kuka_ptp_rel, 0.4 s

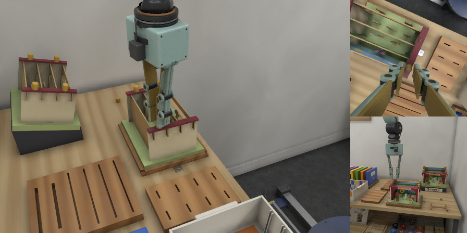R joints 26 45 108 0 27 -41, 699 -333 171, 0 0 -100, -26 97 0, 22. Torso joints 237. Base. Camera 921 273 639, -32 -74 -59, -92 40 1

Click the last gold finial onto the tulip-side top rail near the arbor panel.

PTP_REL {A1 3.27, A2 -0.31, A3 -4.11, A4 0.02, A5 4.47, A6 -3.29}
GRIP(33.8)
